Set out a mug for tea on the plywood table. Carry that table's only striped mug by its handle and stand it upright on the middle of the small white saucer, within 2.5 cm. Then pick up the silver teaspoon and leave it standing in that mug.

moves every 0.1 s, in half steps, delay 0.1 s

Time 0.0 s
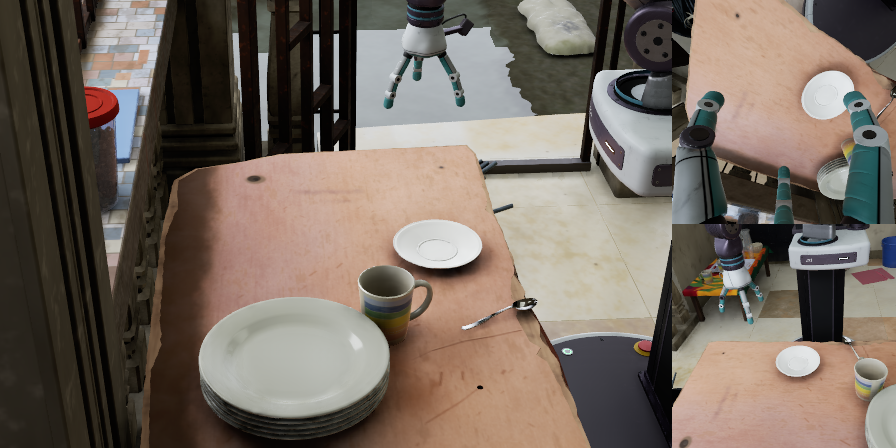C532 R535704681500600500505500400119t500431623i559534623m441534623e572608661

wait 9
R502500498500502500500t500501500i499500500m501500500
R501506482500510500500t500512500i490494500m510494500
R501514460500520500500
R501524430500532500500t500510499i491495499m509495499
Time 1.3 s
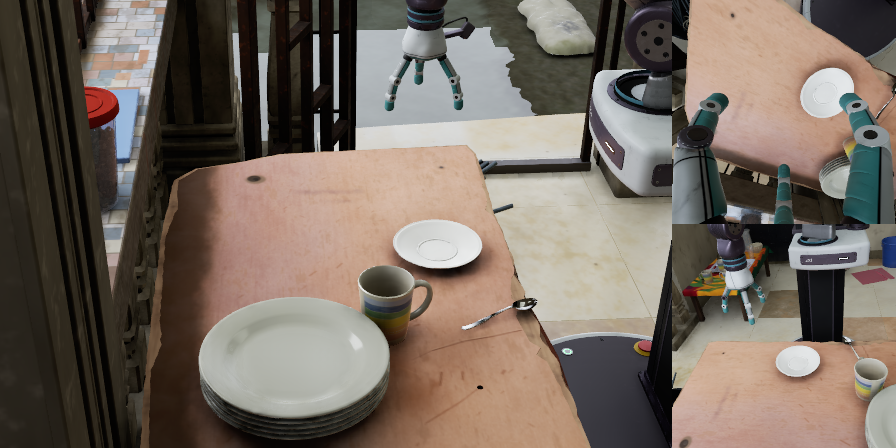C532 R535705679500600500500500400110t500439624i553531624m447531624e571608660

R499534406500544500500t500506499i491495499m509495499
R500540392500550500500t500506500i490494500m510494500
R502540386500552500500t500505500i489494499m511494499
R502540384500552500500t500506500i489494495m511494495
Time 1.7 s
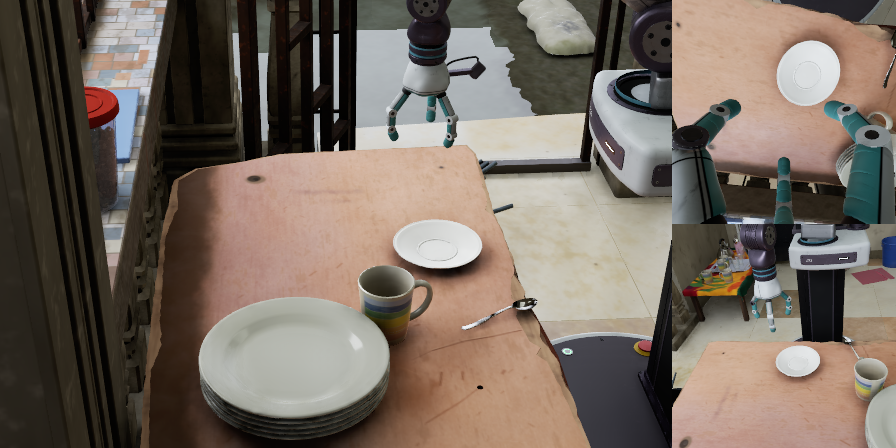C532 R535713658500600500468500405086t500448623i542524623m458524623e567608651

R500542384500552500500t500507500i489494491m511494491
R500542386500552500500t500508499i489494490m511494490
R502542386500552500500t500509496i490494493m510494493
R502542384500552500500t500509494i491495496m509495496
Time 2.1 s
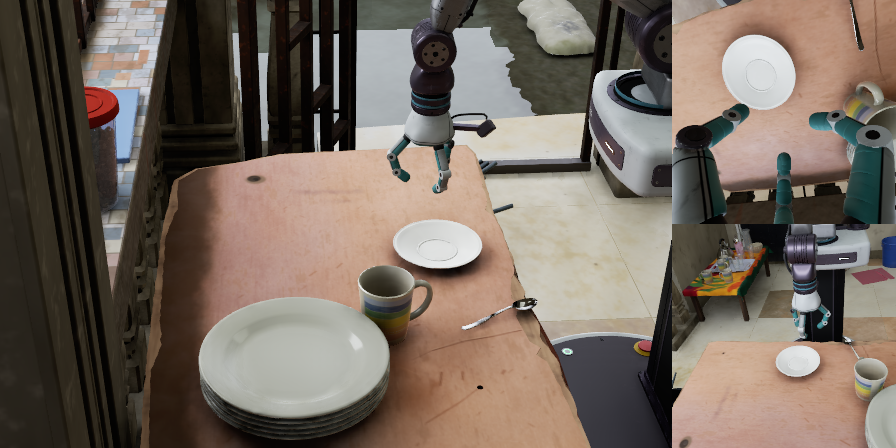C532 R535722633500600500434500424058t500457622i527516614m473516614e561613636

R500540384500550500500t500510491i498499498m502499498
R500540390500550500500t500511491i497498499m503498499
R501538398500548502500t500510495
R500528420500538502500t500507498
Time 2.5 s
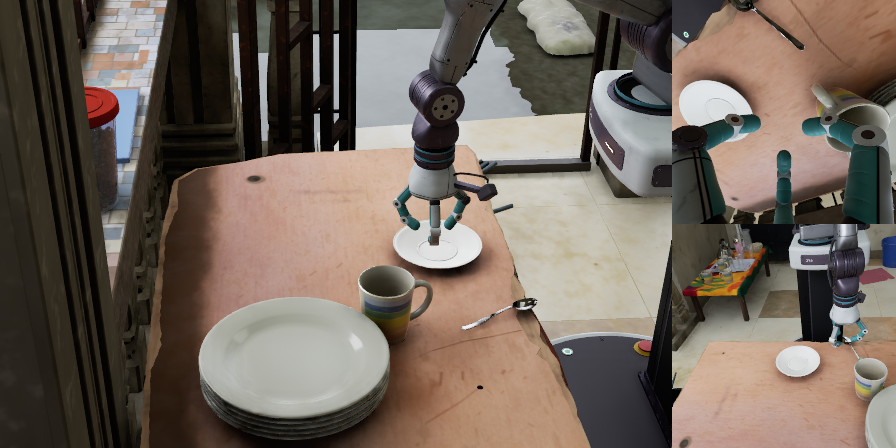C532 R534731608501600500411501454040t500470612i522513611m478513611e558621618

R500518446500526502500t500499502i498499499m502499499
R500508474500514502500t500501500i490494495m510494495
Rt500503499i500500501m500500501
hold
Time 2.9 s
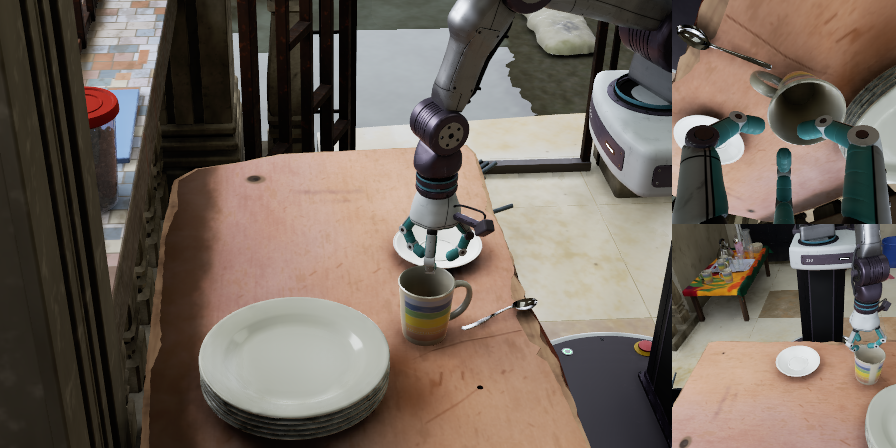C532 R534734598500600500405500469029t500474612i516509609m484509609e559627609

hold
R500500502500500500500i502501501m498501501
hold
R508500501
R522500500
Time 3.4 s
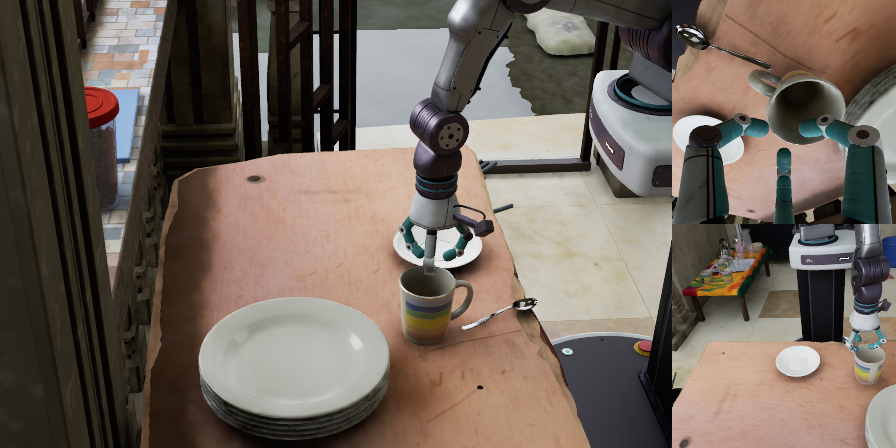C532 R534735598500600500405500469033t500477611i520511611m480511611e559627609

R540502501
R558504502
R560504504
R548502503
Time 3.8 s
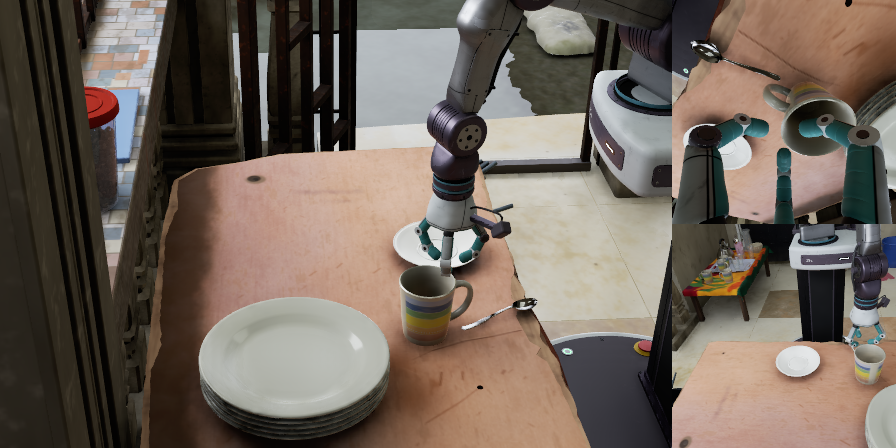C532 R540735598500600500405500469033t500477611i520511611m480511611e561625607

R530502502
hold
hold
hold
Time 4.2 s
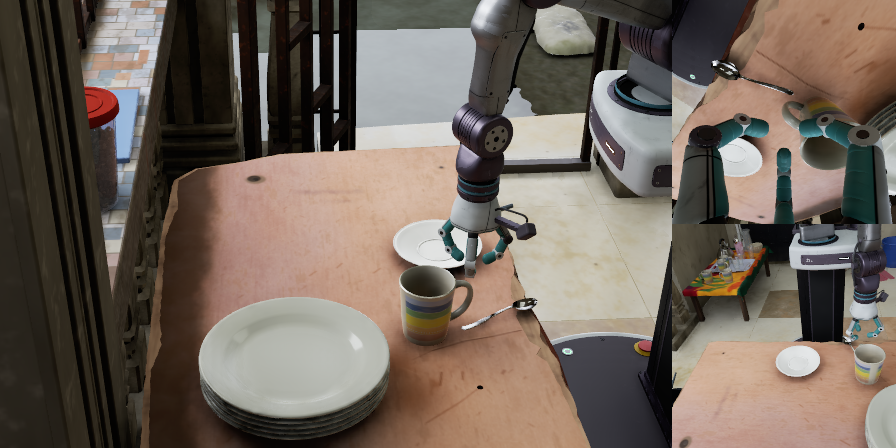C532 R549736598500600500405500469033t500477611i520511611m480511611e562624605

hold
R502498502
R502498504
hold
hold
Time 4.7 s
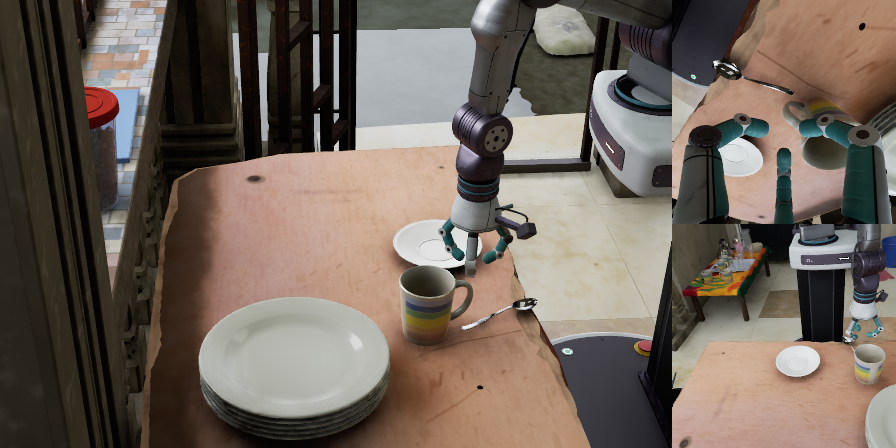C532 R549736598500600500405500469033t500477611i520511611m480511611e562624605

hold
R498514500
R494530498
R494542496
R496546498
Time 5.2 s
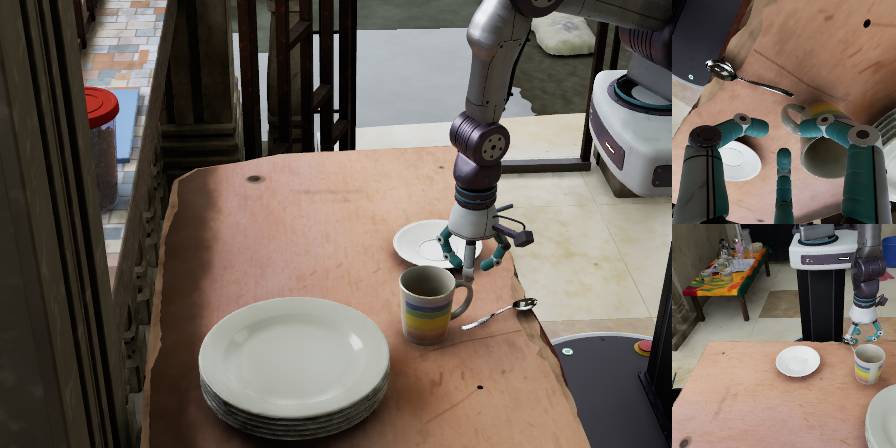C532 R548740598500600500405500469033t500477611i520511611m480511611e561627604

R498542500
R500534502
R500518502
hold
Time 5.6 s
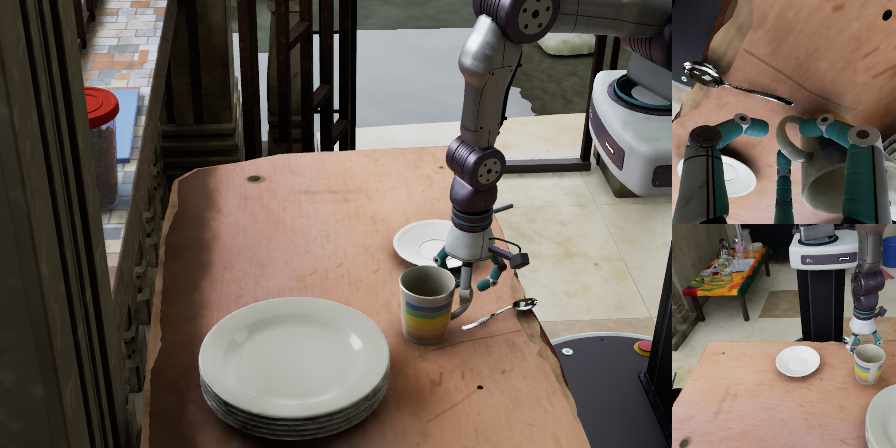C532 R547749598501600500405501469033t500477611i520511611m480511611e558635603

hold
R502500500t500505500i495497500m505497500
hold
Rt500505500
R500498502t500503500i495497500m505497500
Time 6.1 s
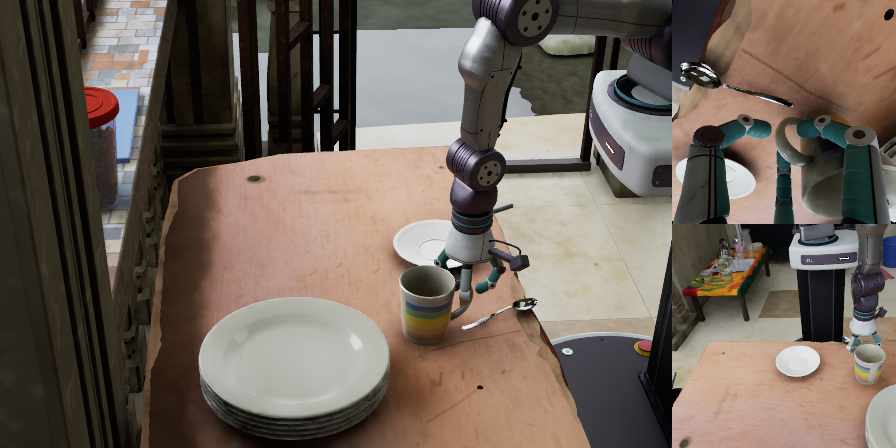C532 R547749598500600500405500469026t500481611i517510612m483510612e558636602

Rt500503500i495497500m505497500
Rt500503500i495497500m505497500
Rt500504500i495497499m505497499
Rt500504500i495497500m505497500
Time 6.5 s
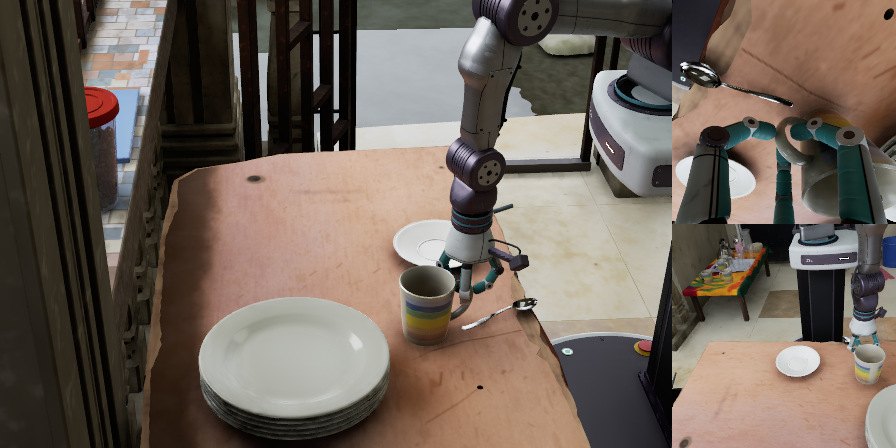C532 R547749598500600500405500469015t500484611i512507612m488507612e558636603

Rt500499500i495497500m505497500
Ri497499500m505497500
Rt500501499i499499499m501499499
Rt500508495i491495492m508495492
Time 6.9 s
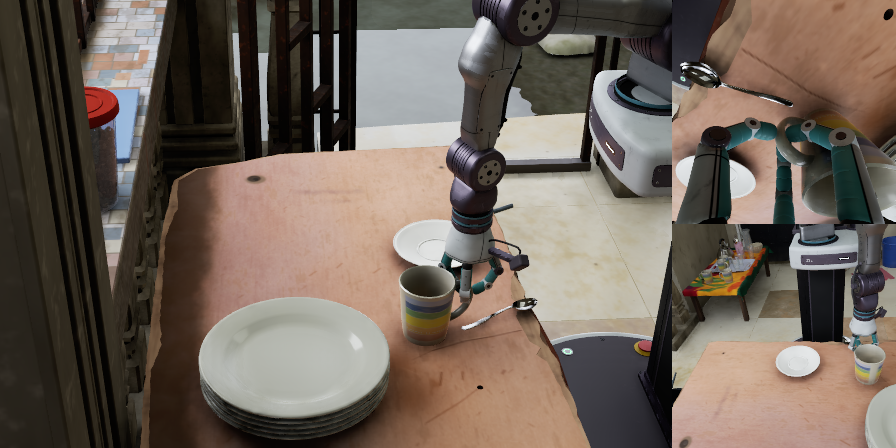C532 R547749598500600500405500469008t500485612i508504612m494504612e558636603

Rt500514491i484491484m515491484
Ri484491485
Rm515492486
Rt500511493
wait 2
R504484502
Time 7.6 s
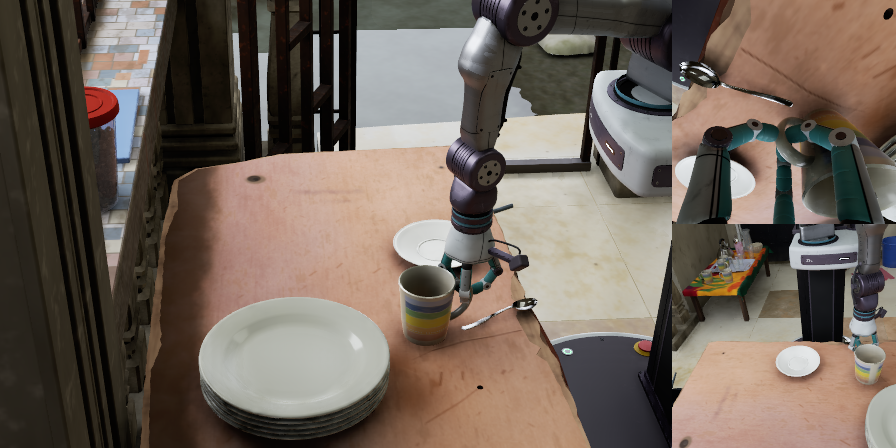C532 R547749598500600500405500469006t500487611i507504611m494504611e558636603

R506468504
R510450505
R511436509500502500500
R512430521500506500500t500511493i482491483m516492484
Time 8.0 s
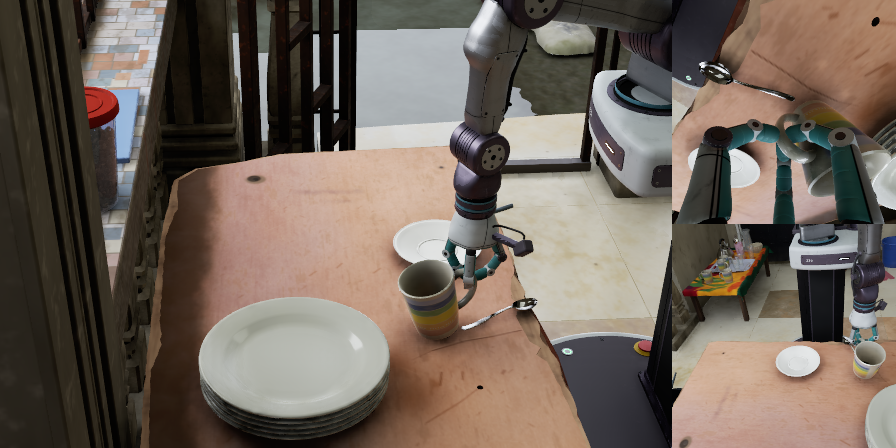C532 R548743598500600500405500469005t500488610i507504612m494504611e560630603

R513430539500510500500t500513492i481490480m518491482
R510448561498518502500t500514490i479489477m520490479
R508468580498528502500t500515490i478489476m520489478
R505486590500534500500t500515489i478489476m520490478
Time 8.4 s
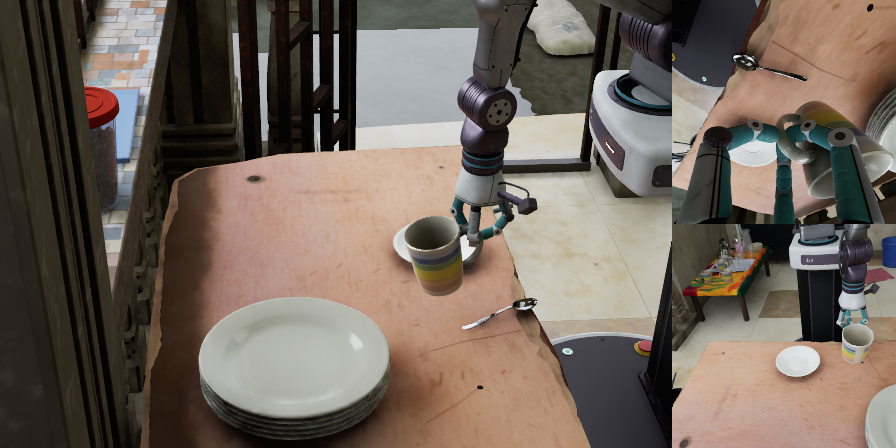C532 R551729608500600500402500480005t500488610i507504612m494503611e563617611

R501498594500536500500i478489476m520490478
R501502596500538500500i478489476m520490478
R501502596500540500500i478489476m521490478
R503502590500538500500i478489476m521490478
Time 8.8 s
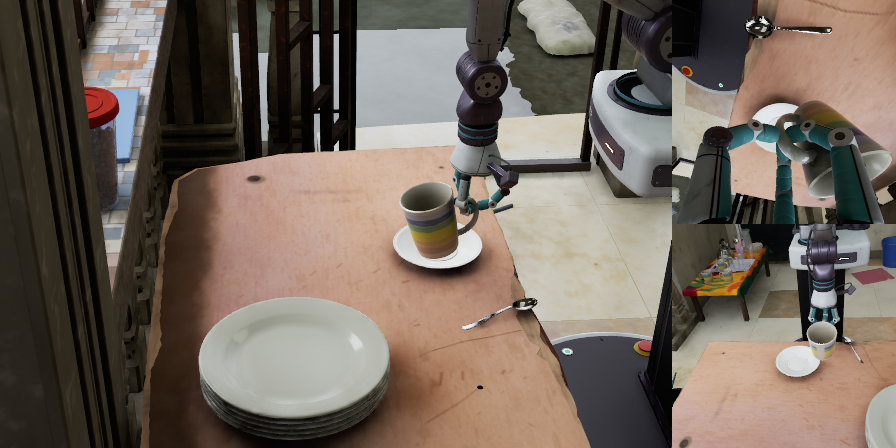C532 R552728628500600500400500507005t500488610i507504612m494503611e560615627

R502502580500534502500t500515490i478489476m521490478
R502502560500524502500i478489475m521490477
R501500542500516502500i478489475m521490477
R500500522500510502500i478489475m521490477
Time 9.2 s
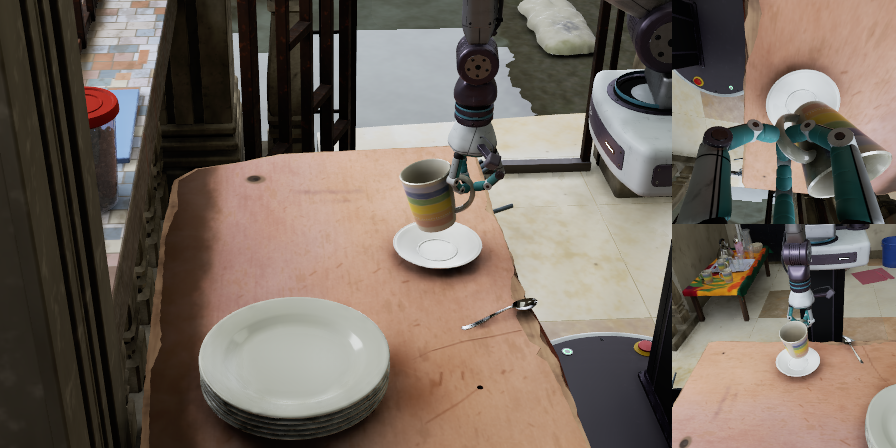C532 R552729643500600500404500528005t500488610i507504612m494503611e559615641

Ri478489475m521490477
Ri478489475m521490478
Ri478490475m521490478
R502500502i478490475m521491478
R502512500i478490475m521491477
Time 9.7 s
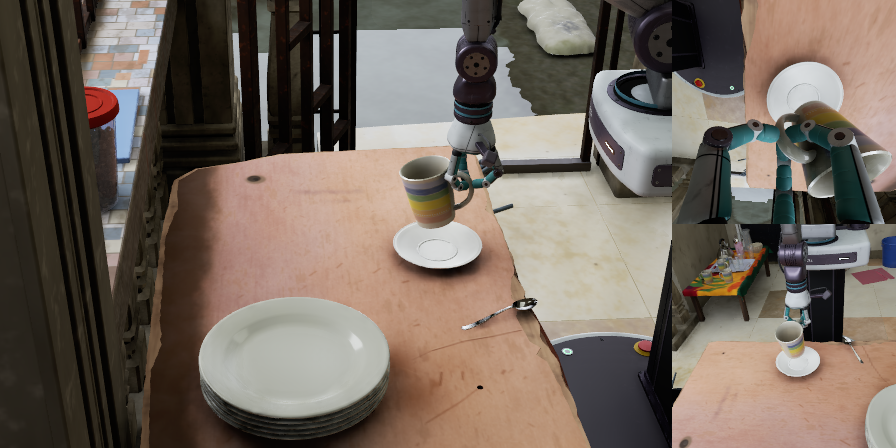C532 R552729645500600500405500531005t500488610i507504612m494503611e559616644

R502526498i477490475m521491477
R502538496i477490475m521491477
R504542496i477490474m521491477
R504538498i477490474m521491477
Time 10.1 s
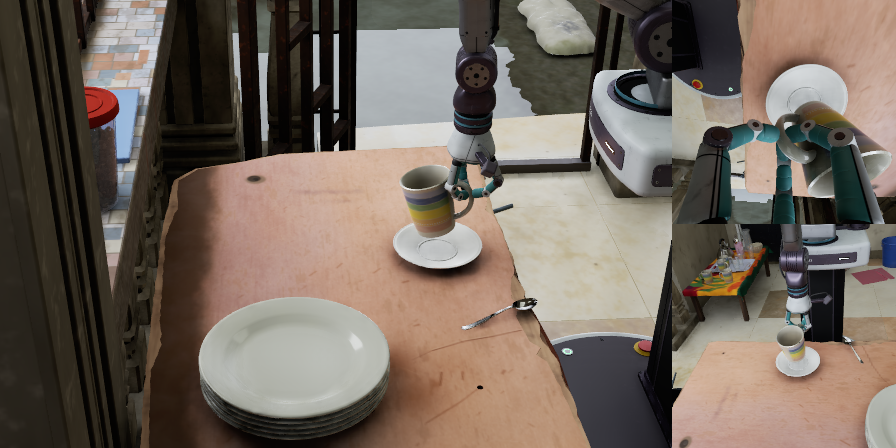C532 R552735645500600500405500531005t500488610i507504612m494503611e556621643

R504532500t500514490i477490474m521491477
R508524499i477490474m521491477
R514516497i477490474m521491477
R514512497i477490474m521491477
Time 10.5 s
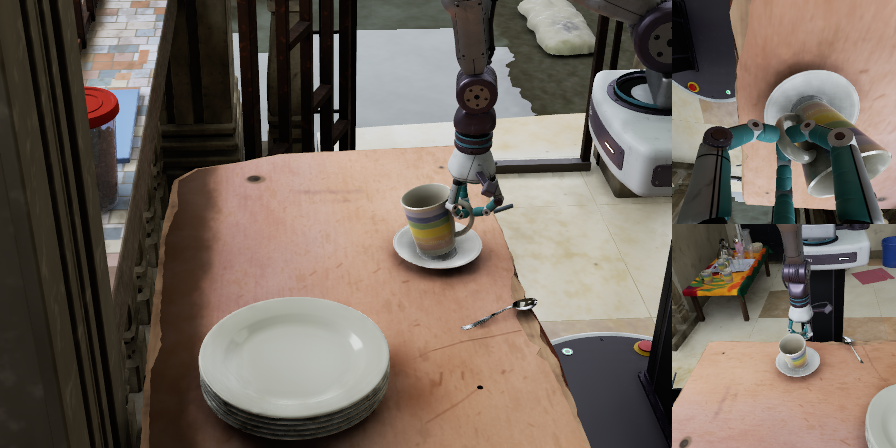C532 R553743644500600500405500531005t500488610i507504612m494503611e552628643

R514514499i477490474m521491477
R514516499i477490474m521491477
R512514499i477490474m521491477
R508508499i477490474m521491477
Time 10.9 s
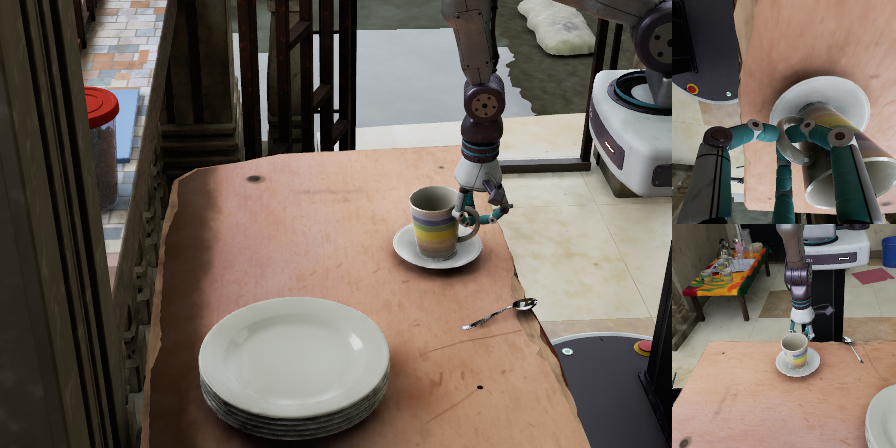C532 R556746643500600500405500531005t500488611i507504612m494503611e551632643

Ri477490475m521491478
Ri477491475m521491478
Ri477491475m521491478
R502502502t500511492i482492482m517492484
Rt500504498i493497495m507497496
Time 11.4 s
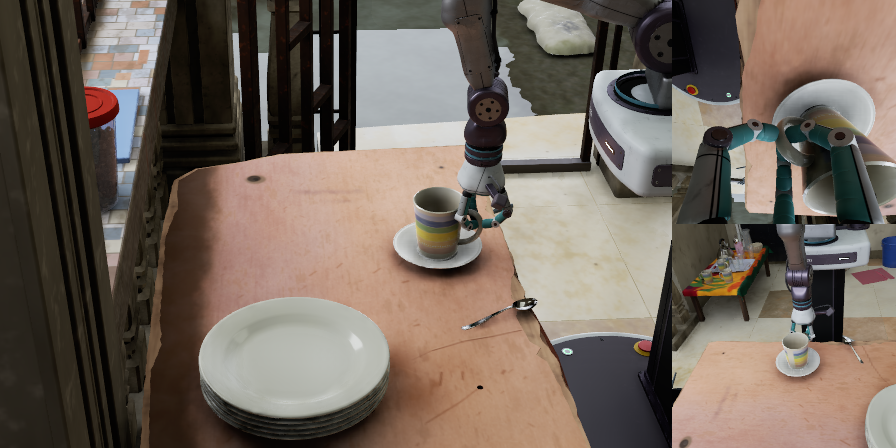C532 R557747643499600500405499531005t500487611i507504612m494503611e550633643

Rt500499500i501500500m499500500
Rt500497500i503502500m497502500
Rt500495500i504503500m495503500
Rt500487500i514508499m485509499
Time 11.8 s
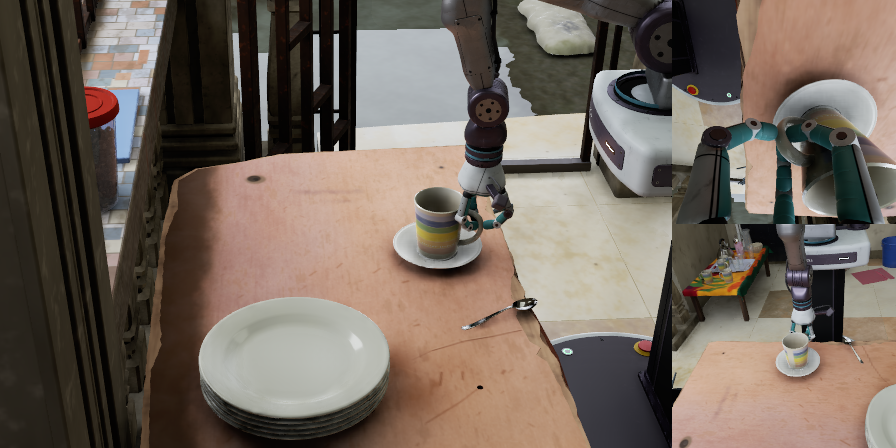C532 R557747643500600500405499531008t500485612i508505612m493504611e550633643

Rt500488500i511507499m488507499
Rt500496500m491505500
Rt500502499i503501500
hold
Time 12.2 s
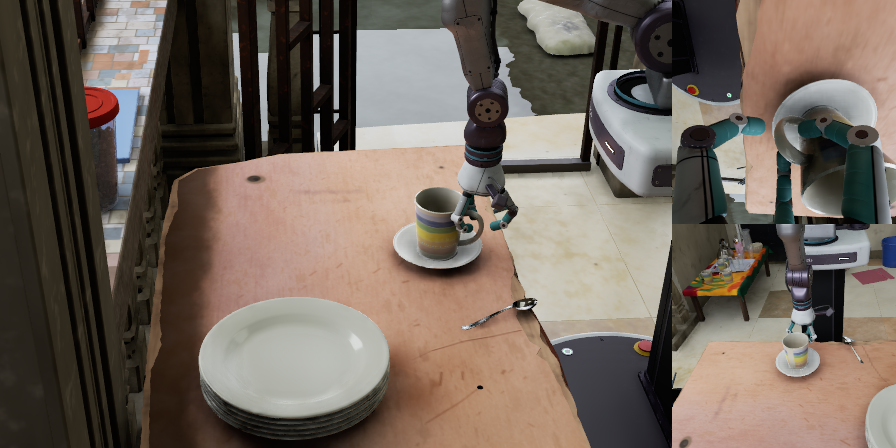C532 R557747643500600500405500531034t500474612i520511611m481511611e550633643

hold
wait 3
R506484496
R509470489500502500500
R510462465500514500500
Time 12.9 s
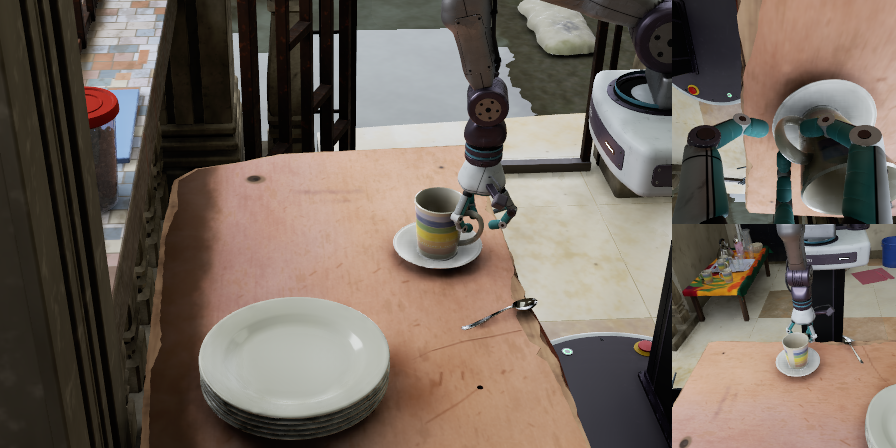C532 R557746643500600500405500531034t500477611i520512611m480512611e551632643

R506462439500528498500
R496478416500542498500
R489500403500552500500
R485522399500556500500
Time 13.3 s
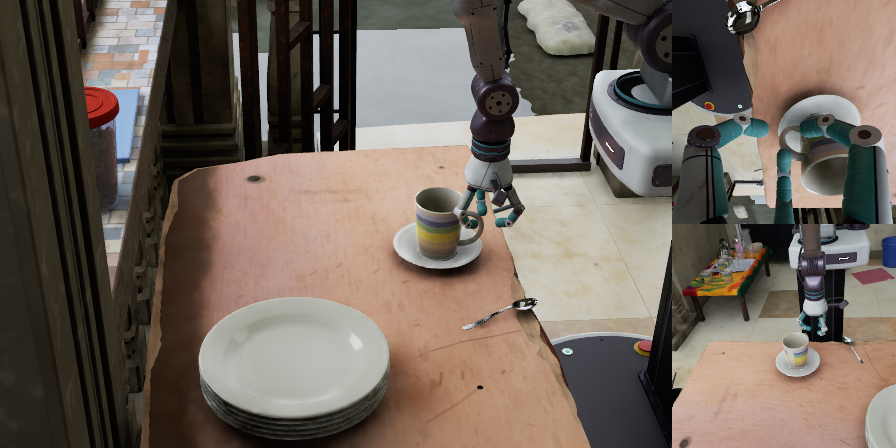C532 R558739631500600500413500549034t500477611i520512611m480512611e554625630

R485538405500556500500
R488550417500552502500
R489554429500546502500
R492546448500534502500
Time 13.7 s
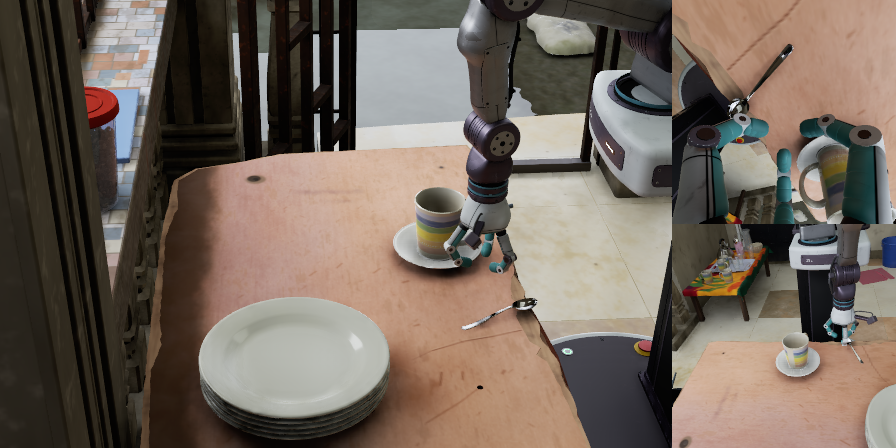C532 R554746610501600500439500579034t500477611i520512611m480512611e556632610

R496532466500522502500
R499516484498512502500
hold
hold
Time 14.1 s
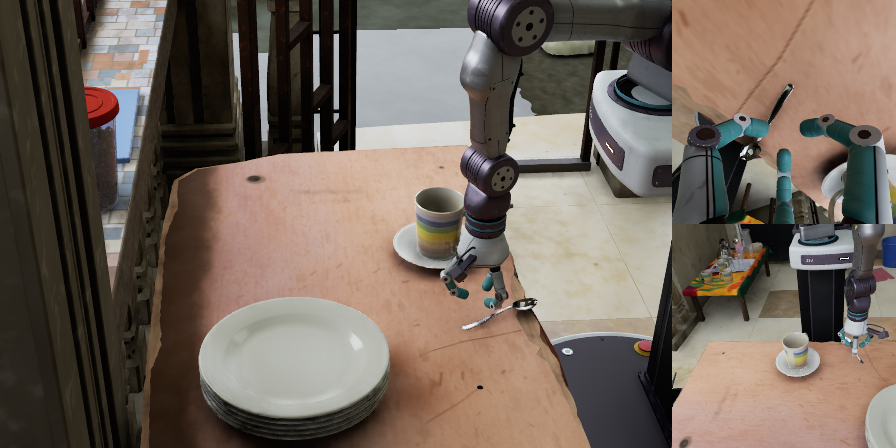C532 R553754602500600500454500589034t500477611i520512611m480512611e556639603

hold
R498516500t500502500i498499499m502499499
R498532496t500508497i491495495m509495495
R500538496t500502500i498499499m502499499
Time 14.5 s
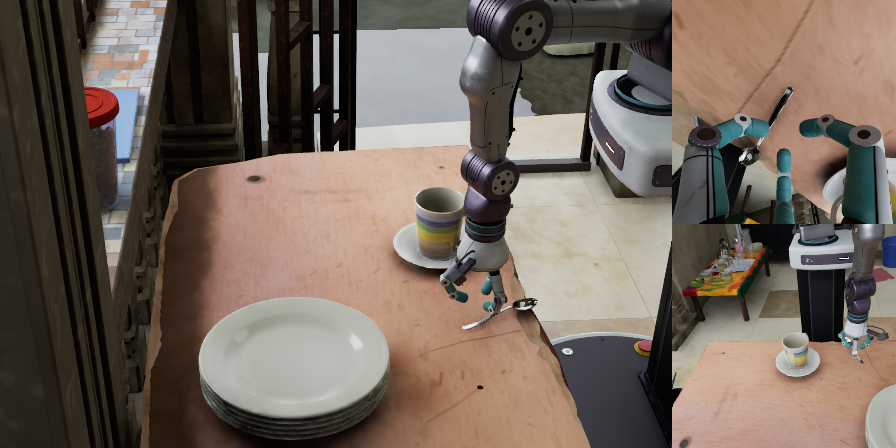C532 R553756601500600500455500589031t500478611i519511610m481511611e556641602

R500538498t500507497i491495495m509495495
R500532500t500500502i501500503m499500503
R502524500t500503499i495497499m505497499
R502514500t500497502i503502503m497502503
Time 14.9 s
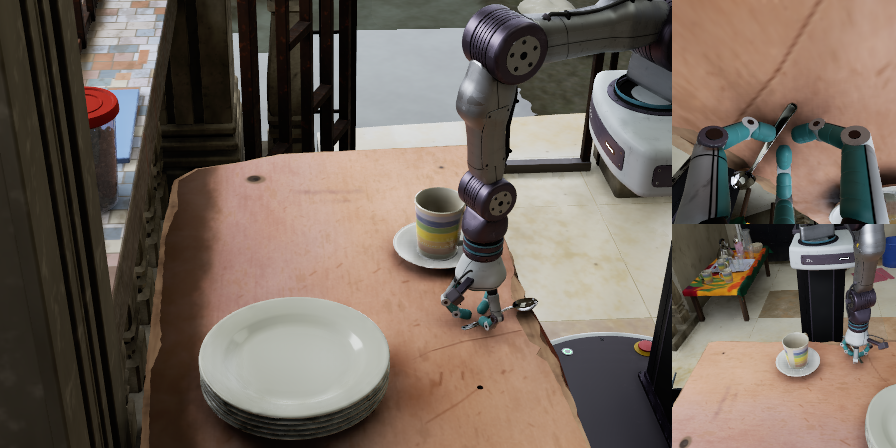C532 R553763601500600500454500589018t500485608i514508609m486508609e555649601

hold
R500506504t500494506
Rt500493507
Rt500498507i497498501m503498501
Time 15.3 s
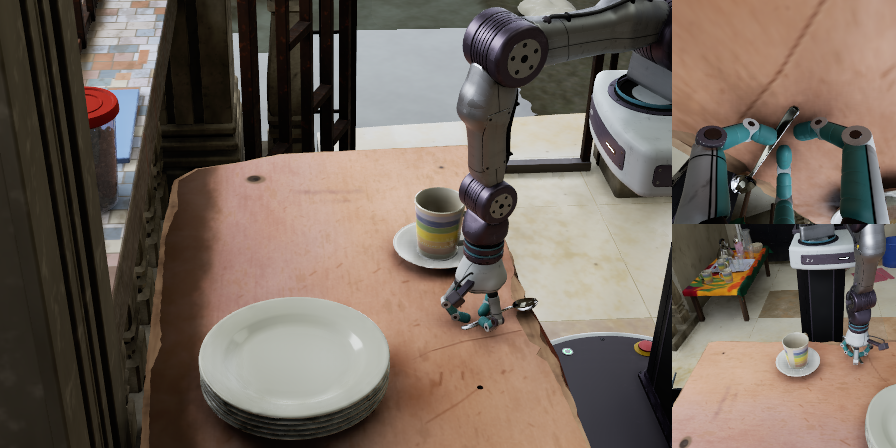C532 R553764600500600500454500589020t500485606i515509610m485509610e555650601

Rt500500506
Rt500500505
Ri496498500m504498500
Rt500499504i496498500m504498500
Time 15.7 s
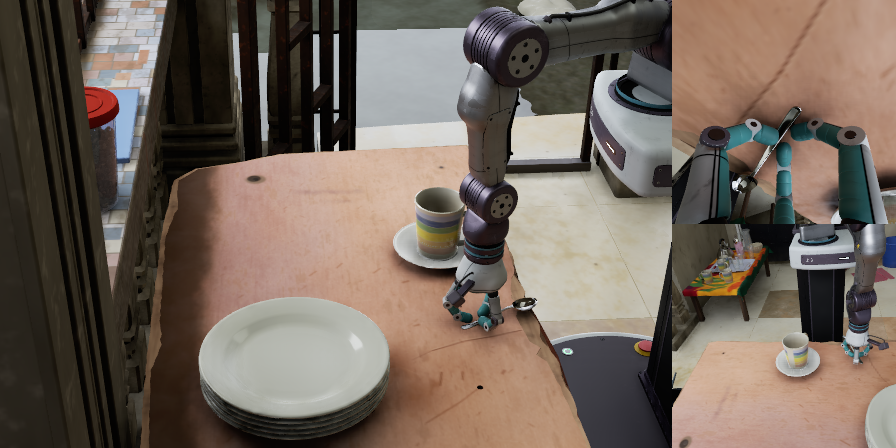C532 R553764600500600500454500589014t500487606i512507611m488507611e555650601

Rt500499505i496498501m504498501
Rt500494505i496498501m504498501
Ri496498500m504498500
Ri496497500m504497500
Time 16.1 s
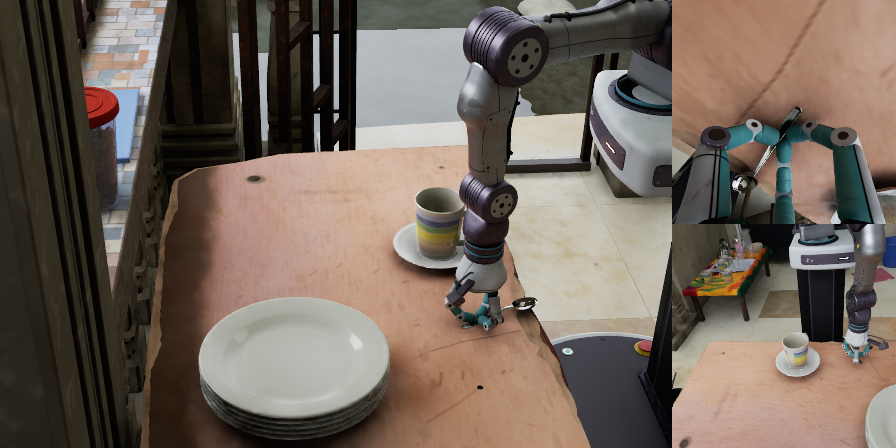C532 R553764600500600500455500589007t500487606i508505611m492504611e555650601

Ri496498500m504498500
Rt500496505i499500500m501500500
Rt500499503i497498497m503498497
Rt500501502i493496494m506496494
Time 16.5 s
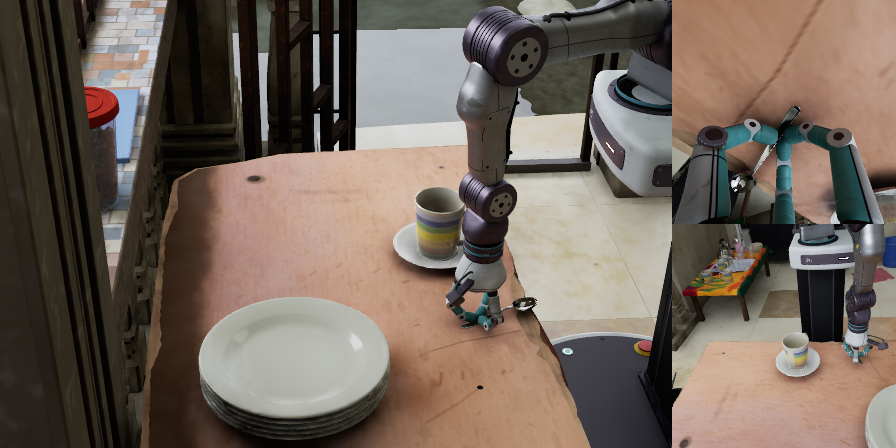C532 R553764601500600500455500589005t500486606i506503611m494503611e555650601

Rt500502502i491495493m509495493
hold
Rt500502502
hold
Ri491495494
Rm508495494
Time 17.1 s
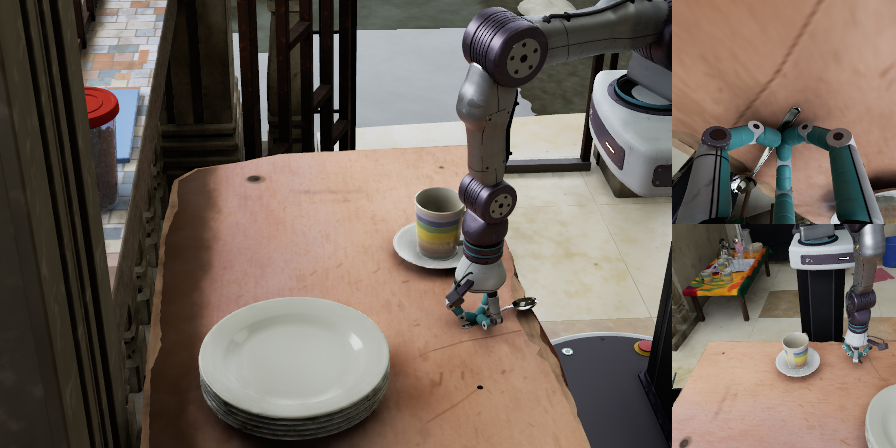C532 R553764601500600500455500589001t500489605i505503610m496503610e555650601

Rt500500503
Rt500497504i496498497m503498497
R502504502t500492505i506503500m494504500
R502500502t500489506i512507501m487507501
R502496500t500488507i512507502m487507502
